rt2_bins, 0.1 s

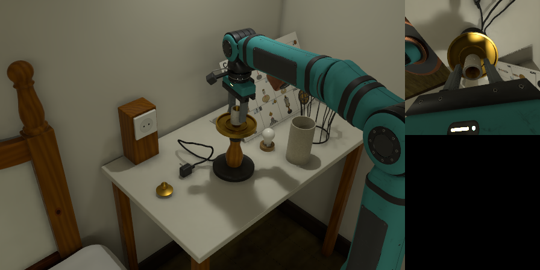R 618 -140 220, -1 0 -100, 97 -23 -1, 50. Camera -117 668 938, 60 -54 -59, -67 -74 1

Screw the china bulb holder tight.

0 127 128 128 128 128 166 139
